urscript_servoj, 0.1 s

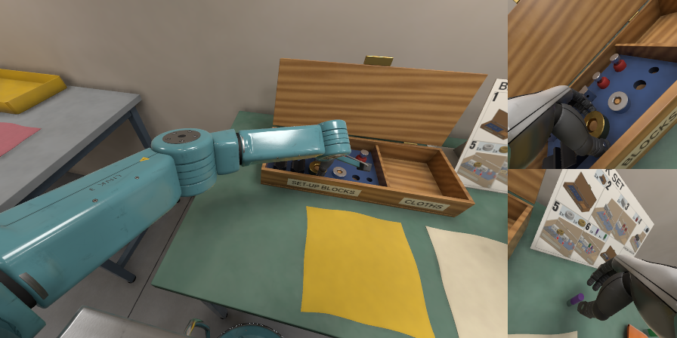R joints 89 82 -92 84 -120 51 -129, 513 -602 85, 3 -2 -100, 81 -58 3, 34, tips 15 22 124, 21 71 125, 4 72 125. L joints 81 -7 -86 59 38 -70 69, 593 -95 39, 2 0 -100, -100 9 -2, 57, tips 15 -10 124, 21 -82 126, 4 -83 126. Torso joints 299. Base. Head 12 48. Camera 149 17 492, 66 14 -74, 21 -98 0
servoj([1.5602, 1.4255, -1.6059, 1.4713, -2.0917, 0.8950, -2.2513]) # right
rq_move(164) # right
set_thumb([0.015, 0.022, 0.124]) # right
set_index([0.021, 0.071, 0.125]) # right
set_middle([0.004, 0.072, 0.125]) # right
servoj([1.4194, -0.1272, -1.5037, 1.0378, 0.6626, -1.2281, 1.1964]) # left
rq_move(104) # left
set_thumb([0.015, -0.010, 0.124]) # left
set_index([0.021, -0.082, 0.126]) # left
set_middle([0.004, -0.083, 0.126]) # left
set_torso([0.299])
set_base([0.000, 0.000, 0.0000])
set_head([0.2111, 0.8356])

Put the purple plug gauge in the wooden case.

set_middle([0.004, 0.071, 0.125]) # right
rq_move(98) # left
set_index([0.021, -0.084, 0.125]) # left
set_middle([0.004, -0.085, 0.126]) # left
